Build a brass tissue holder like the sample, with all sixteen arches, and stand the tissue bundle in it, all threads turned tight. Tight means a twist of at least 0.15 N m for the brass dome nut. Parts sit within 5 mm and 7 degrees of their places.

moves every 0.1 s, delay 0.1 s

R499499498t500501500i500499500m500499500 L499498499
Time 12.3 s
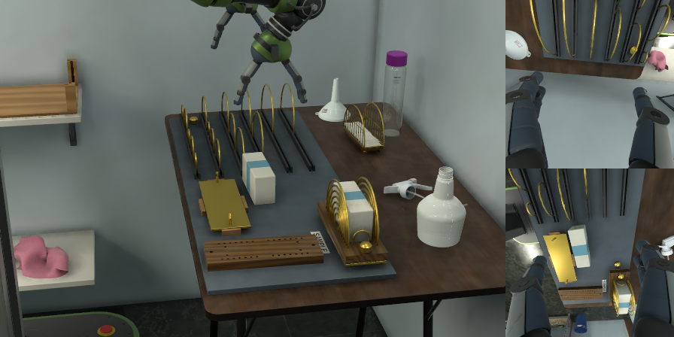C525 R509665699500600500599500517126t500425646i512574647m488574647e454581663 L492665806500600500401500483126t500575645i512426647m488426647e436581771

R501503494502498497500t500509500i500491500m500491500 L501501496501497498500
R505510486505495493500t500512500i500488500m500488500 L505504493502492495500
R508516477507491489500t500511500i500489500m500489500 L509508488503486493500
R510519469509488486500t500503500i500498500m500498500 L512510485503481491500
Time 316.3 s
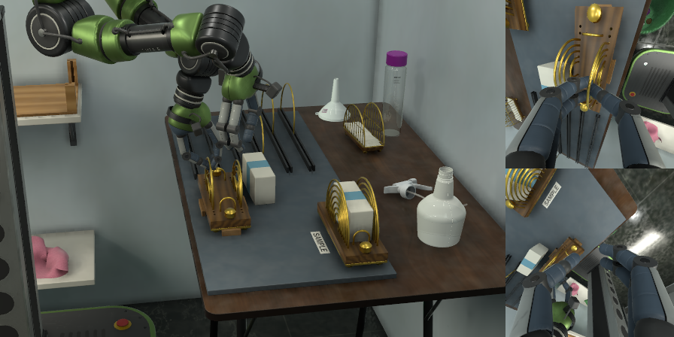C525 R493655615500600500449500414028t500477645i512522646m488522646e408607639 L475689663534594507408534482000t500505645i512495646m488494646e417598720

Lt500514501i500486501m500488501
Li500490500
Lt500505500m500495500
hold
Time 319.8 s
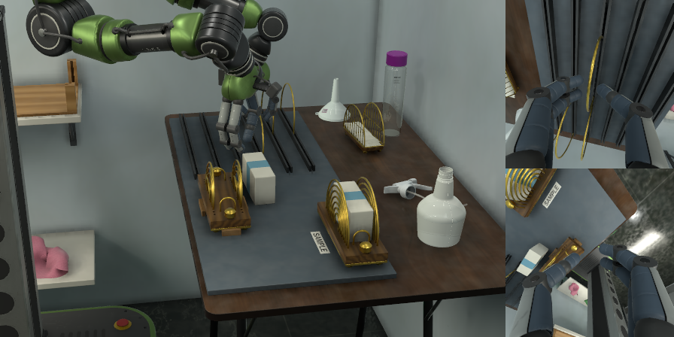C525 R493655615500600500449500414028t500477645i512522646m488522646e408607639 L503692740517599503403517483020t500519646i512482646m488482647e433596746

hold
hold
L500499500
hold
hold
L499499500
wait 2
L498499502t500495500i500505500m500505500
L498499504
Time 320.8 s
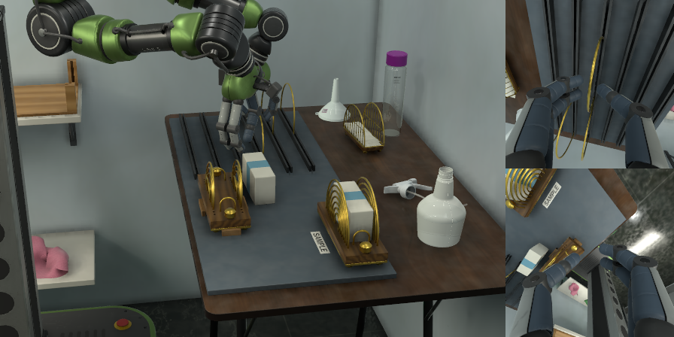C525 R493655615500600500449500414028t500477645i512522646m488522646e408607639 L504692739517599503403517483020t500519646i512482646m488482647e434595746

Lt500495500i500505500m500505500
Lt500495500i500505500m500505500
Lt500495500i500505500m500505500
Lt500495500i500505500m500505500
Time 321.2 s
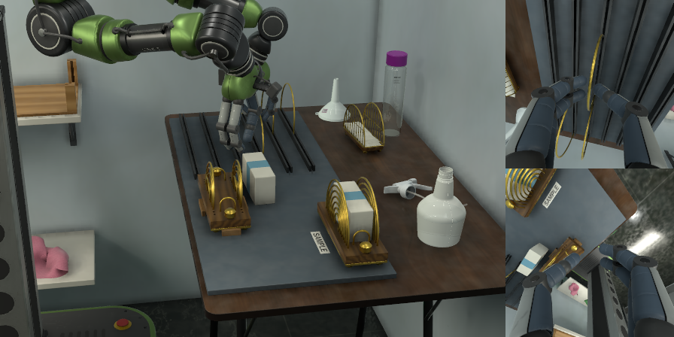C525 R493655615500600500449500414028t500477645i512522646m488522646e408607639 L503692740517599503403517483009t500513646i512488647m488487647e433596746

Lt500495500i500505500m500505500
Lt500495500i500505500m500505500
L499497501t500497499i500502499m500502499
L499493500t500496498i500503499m500503499
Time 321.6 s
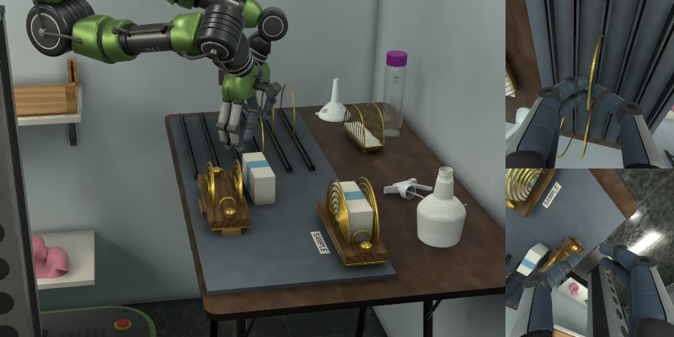C525 R493655615500600500449500414028t500477645i512522646m488522646e408607639 L503692740517599503403517483000t500507646i512494647m488493647e433596746

L499484500t500496498i500503499m500503499
L498476498
L497468493
L496462486500500499500
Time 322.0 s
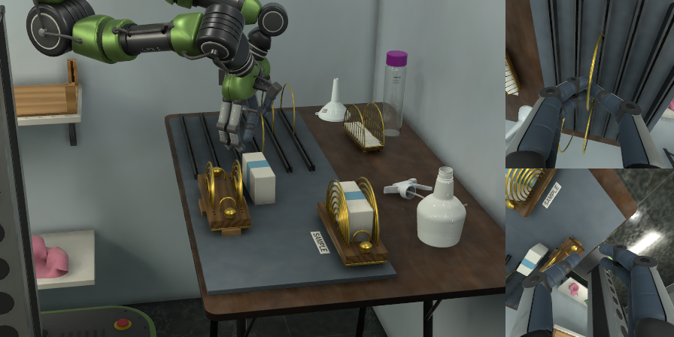C525 R494655615500600500449500414028t500477645i512522646m488522646e408607639 L503688740517599503403517483000t500505645i512495646m488495646e431597746

L494462474500500496500
L492464463500500494500
L489471450500499494500
L487477442500499495500
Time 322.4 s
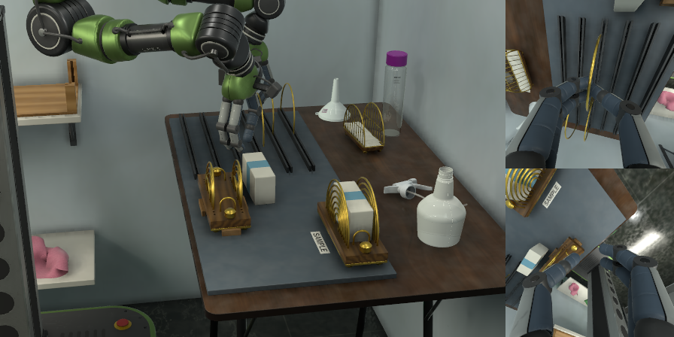C525 R493655615500600500449500414028t500477645i512522646m488522646e408607639 L502676733520598503404520483000t500505645i512495646m488495646e424600744

L487484435500500497500
L486489433
L486493432501501498500
L486496432501500497500
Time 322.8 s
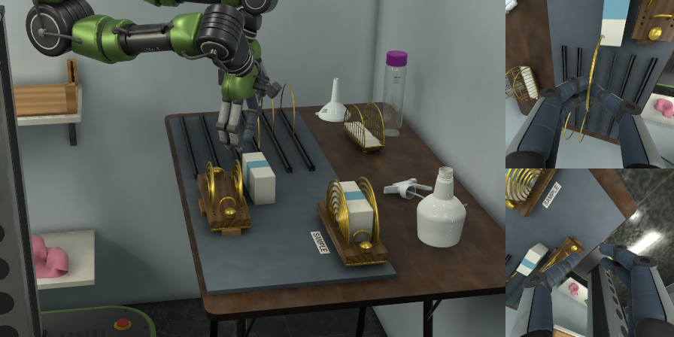C525 R493655615500600500449500414028t500477645i512522646m488522646e408607639 L499670713524597504405525483000t500505645i512495646m488495646e420601739

L485497432501500496500
L486498432500500496500
L486502433500500496500
L486507436499500496500
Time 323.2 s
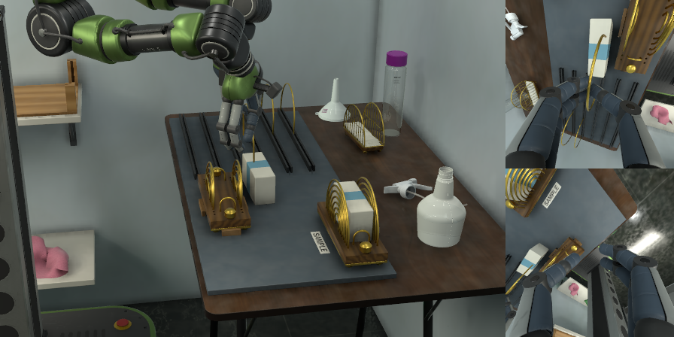C525 R494655615500600500449500414028t500477645i512522646m488522646e408607639 L496669691528596506406529483000t500505645i512495646m488495646e421599731

L488514445499500496500
L490520454499500497500
L492524468500500498500
L494524478500500498500
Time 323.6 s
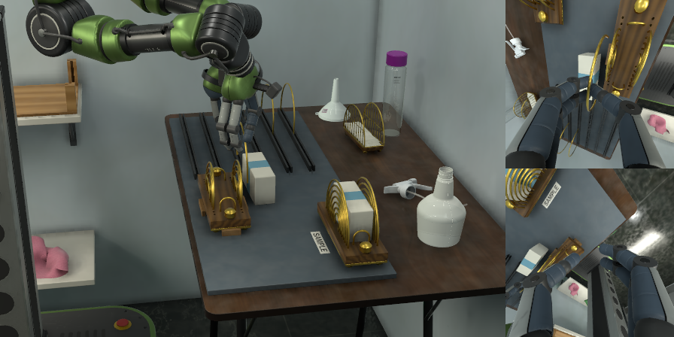C525 R493655615500600500449500414028t500477645i512522646m488522646e408607639 L493673671532595506407533483000t500505645i512495646m488495646e424596722

L496521489
L498516495
L499509499
hold
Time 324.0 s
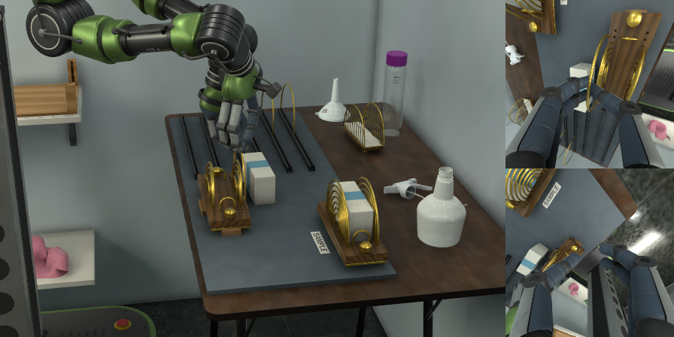C525 R494655615500600500449500414028t500477645i512522646m488522646e408607639 L492681665533594507408534483000t500505645i512495646m488495646e427593717

hold
hold
hold
L498500501
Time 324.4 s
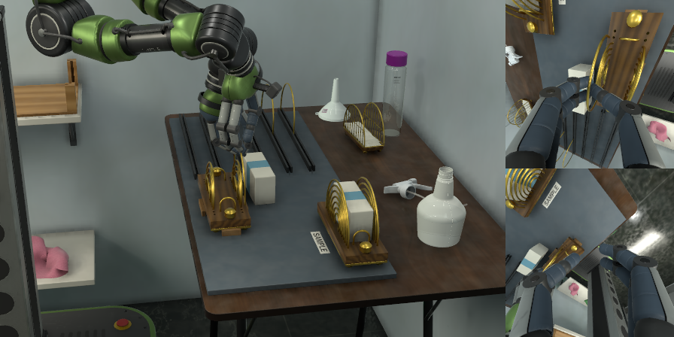C525 R493655615500600500449500414028t500477645i512522646m488522646e408607639 L492682665533594506407534483000t500505645i512495646m488495646e427593717

L497501501
L495502500
L494502500
L494502500
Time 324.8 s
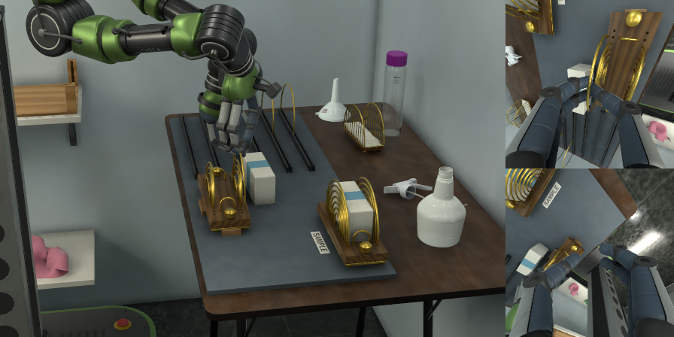C525 R493655615500600500449500414028t500477645i512522646m488522646e408607639 L491682665533594506407534483000t500505645i512495646m488495646e427593717

L495502500
L497504500
L498506500500499500500
L499507500
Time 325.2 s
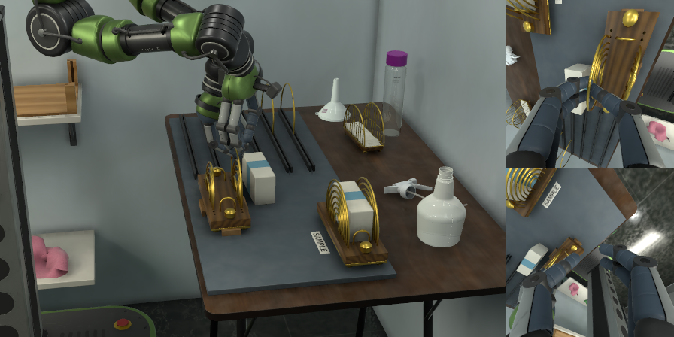C525 R493655615500600500449500414028t500477645i512522646m488522646e408607639 L490683665533594506407534483000t500505645i512495646m488495646e426593717

L499507501
L499505501
hold
hold
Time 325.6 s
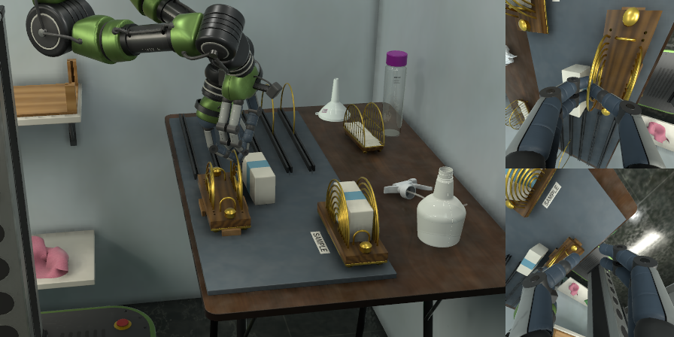C525 R494655615500600500449500414028t500477645i512522646m488522646e408607639 L490686665533594507408534482000t500505645i512495646m488495646e427592716

hold
Lt500498499
Lt500502500i500498500m500498500
Lt500509500i500491500m500491500
Lt500514500i500486500m500487500
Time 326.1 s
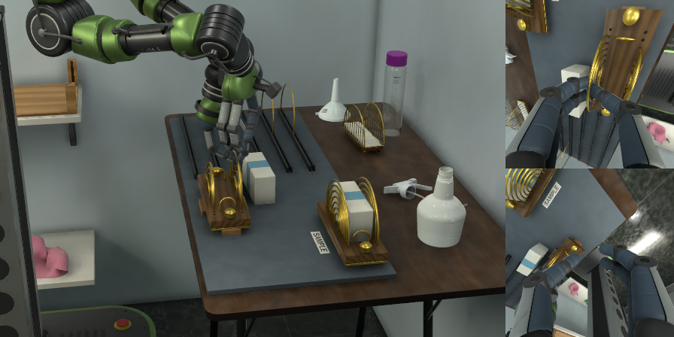C525 R493655615500600500449500414028t500477645i512522646m488522646e408607639 L490686665533594507408534482000t500506645i512495646m488495646e427592716

Lm500488500
Lt500507501
hold
hold
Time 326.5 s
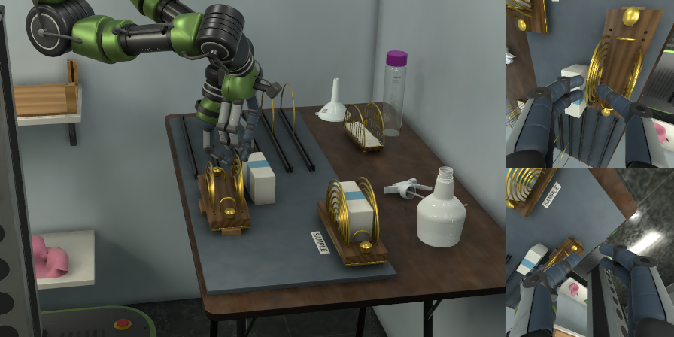C525 R493655615500600500449500414028t500477645i512522646m488522646e408607639 L490686665533594507408534482019t500519645i512482646m488482646e427592716

Lt500501500
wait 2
L495490500t500499500i500501500m500501500
L493480500
L493466505
L496458514
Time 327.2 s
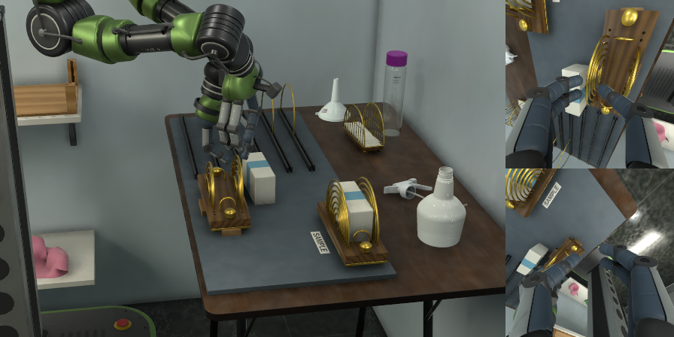C525 R494655615500600500449500414028t500477645i512522646m488522646e408607639 L489684665533594507408534482021t500520646i512482646m488482646e426593717

L500463533499500501500
L503474552499500502500
L505487566500500503500
L506495571500500503500
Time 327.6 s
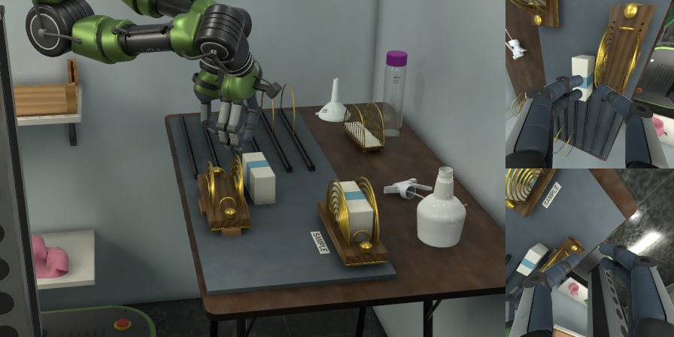C525 R493655615500600500449500414028t500477645i512522646m488522646e408607639 L489672673533594506407533482020t500519646i512482646m488482646e419599725

L506499573500500503500
L506501573500501503500
L505502573500501503500
L505502573500500503500
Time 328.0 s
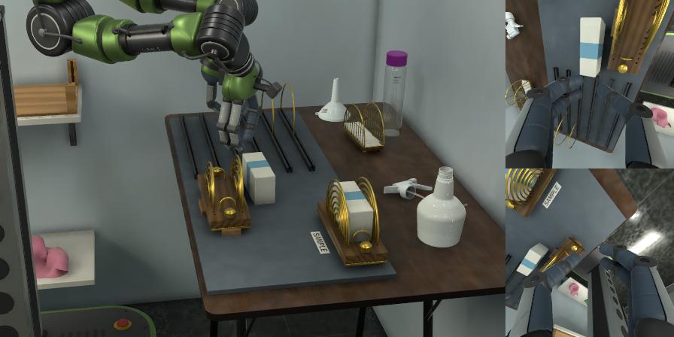C525 R494655615500600500449500414028t500477645i512522646m488522646e408607639 L490671696529596505406530482020t500519646i512482646m488482646e414602736

L505503573
L505502573500499500500
L505503572500500499500
L505502572500500498500
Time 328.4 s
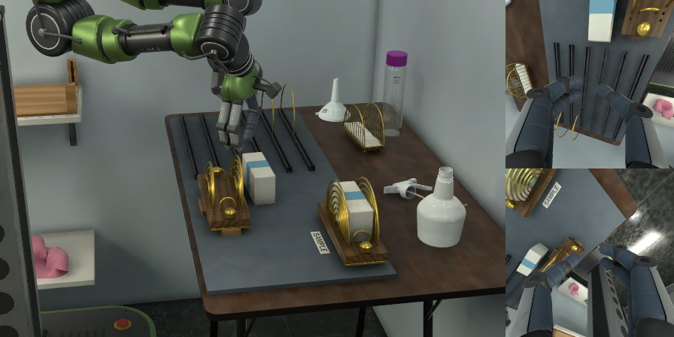C525 R493655615500600500449500414028t500477645i512522646m488522646e408607639 L492672719527596504405527482020t500519646i512482646m488482646e411604743

L505503572500500498500
L505502572501500498500
L505502573
L505502573
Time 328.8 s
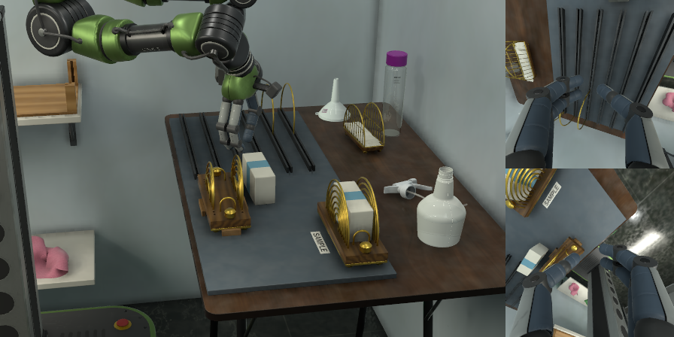C525 R493655615500600500449500414028t500477645i512522646m488522646e408607639 L493673743529596503406529482020t500519646i512482646m488482646e408605748

L505502572502501501500
L506504572502501503500
L506509570501501508500
L506516566499500512500
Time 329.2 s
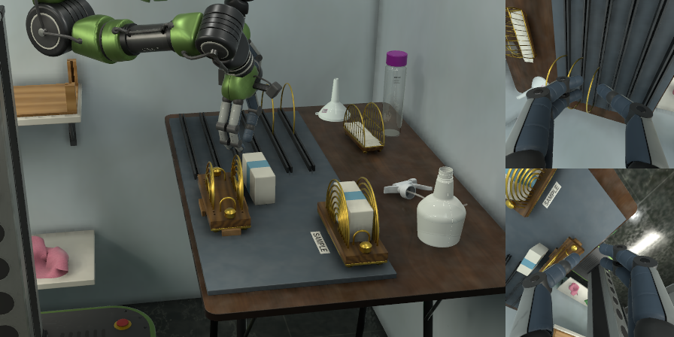C525 R493655615500600500449500414028t500477645i512522646m488522646e408607639 L495674766528596504405528484020t500519646i512482646m488482646e411604752

L504529548
L502539529500499506500
L500541512
L499535503501500501500
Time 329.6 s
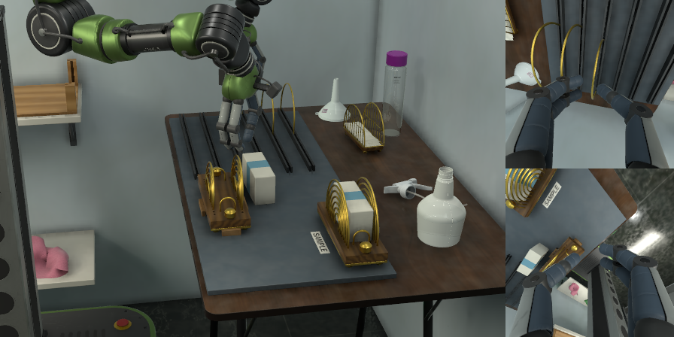C525 R494655616500600500449500414028t500477645i512522646m488522646e408607639 L496683784518598502403518483020t500519646i512482646m488482646e424599760

L498522500
hold
hold
hold
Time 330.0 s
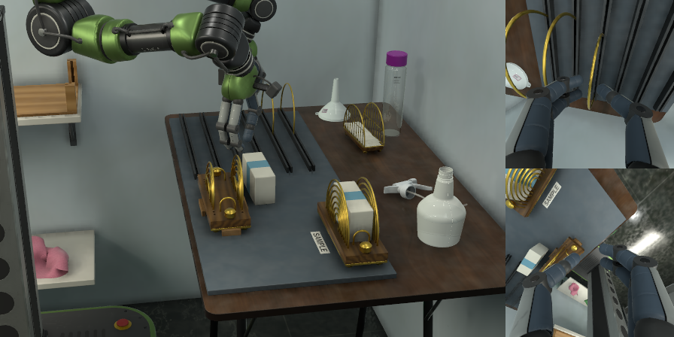C525 R493655615500600500449500414028t500477645i512522646m488522646e408607640 L496692785517599503403517483020t500519646i512482646m488482646e429597762

hold
Lt500496500i500504500m500503500
Lt500495500m500504500
Lt500495500i500504500m500504500
Lt500495500i500504500m500504500
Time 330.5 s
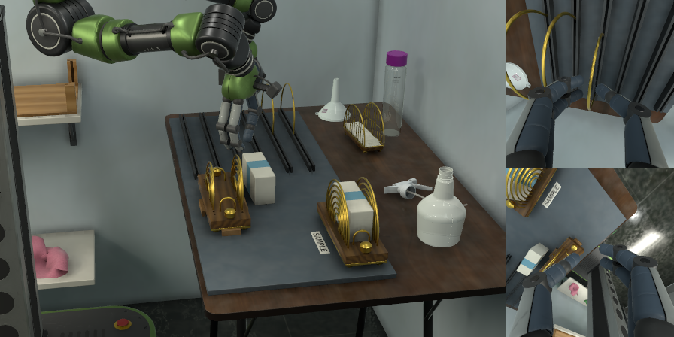C525 R493655615500600500449500414028t500477645i512522646m488522646e408607639 L496692785517599503403517483015t500516646i512485646m488484646e429597762

Lt500495500i500504500m500504500
Lt500495500i500505500m500504500
Lt500495500i500505500m500504500
Lt500495500i500505500m500504500
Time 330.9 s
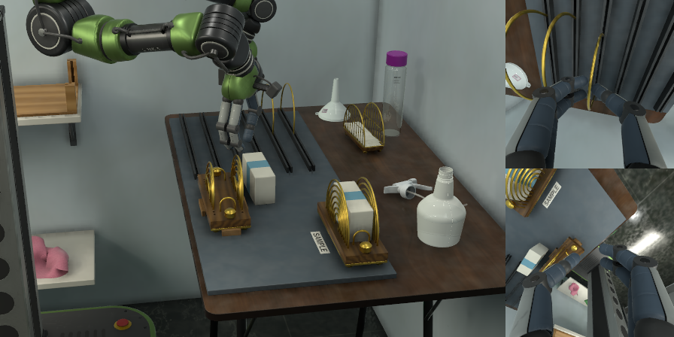C525 R493655615500600500449500414028t500477645i512522646m488522646e408607639 L496692785517599503403517483005t500510646i512489646m488489646e429597762

Lt500496500i500505500m500504500
L499497500i500504500m500504500
L499493500i500501500m500500499
L499485499t500496498i500501499m500501499
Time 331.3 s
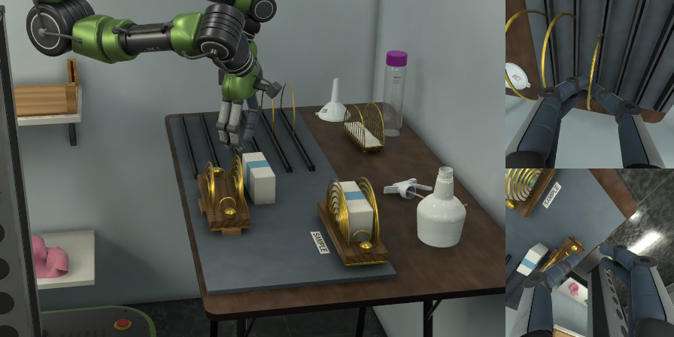C525 R493655615500600500449500414028t500477645i512522646m488522646e408607639 L496692785517599503403517483000t500506646i512494647m488493646e429597762

L499477497
L497470491t500496498i500502499m500502500
L496465483500500498500
L493466470501500494500
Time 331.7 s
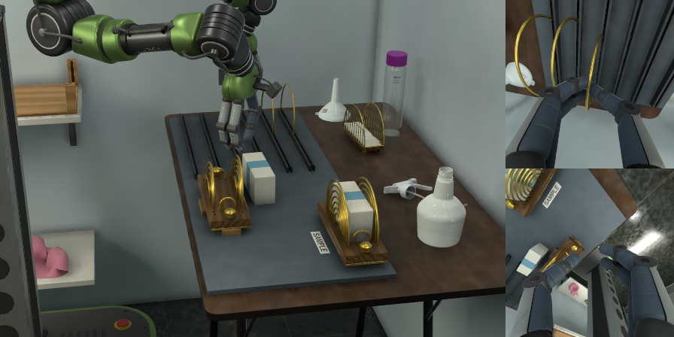C525 R493655616500600499449499414028t500477645i512522646m488522646e408607639 L496686784517599503403517483000t500504645i512494646m488493646e426599760

L490469458502500489500
L487476447501500488500
L486481439500500490500
L486486434499499493500
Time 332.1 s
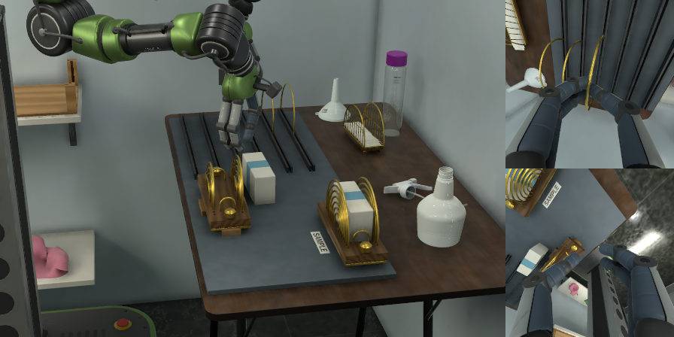C525 R493655615500600499449499414028t500477645i512522646m488522646e408607639 L494676772525597505405526484000t500504645i512494646m488494646e413604754

L486490432498499495500
L486492432498499496500
L486493432
L486492432498500499500
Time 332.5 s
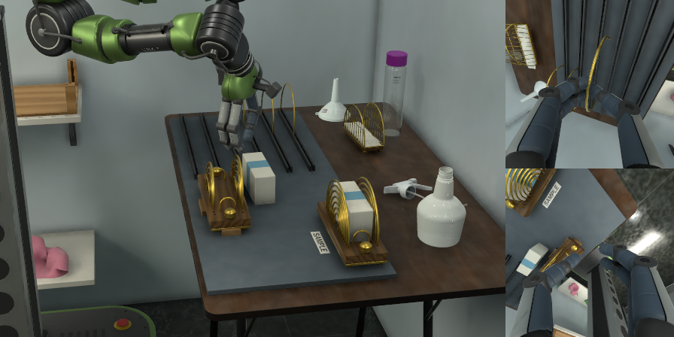C525 R493655615500600500449500414028t500477645i512522646m488522646e408607639 L490672750532595505407533482000t500504645i512494646m488494646e403606749

L486493431498500500500
L487492431498500501500
L487493431499500502500
L487493431500501503500
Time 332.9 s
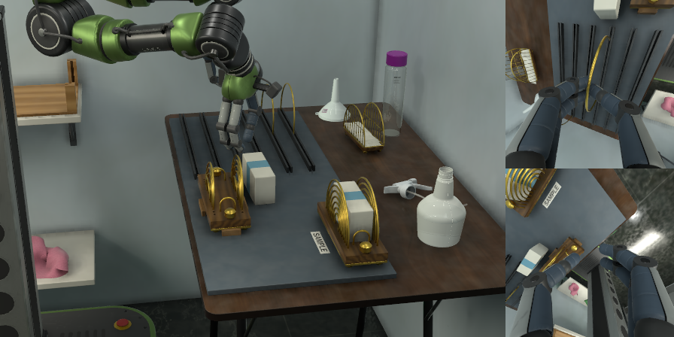C525 R493655615500600500449500414028t500477645i512522646m488522646e408607639 L487670728533594504407533482000t500504645i512494646m488494646e400606746

L487494432501501504500
L486495431
L486496431501501501500
L486499431
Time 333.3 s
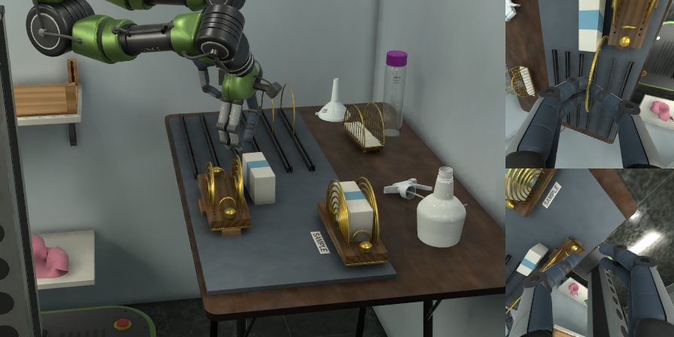C525 R493655615500600500449499414028t500477645i512522646m488522646e408607639 L484668705530595505406530483000t500504645i512494646m488494646e405605741

L486501432500500498500
L486505434
L486510437499500497500
L488517444
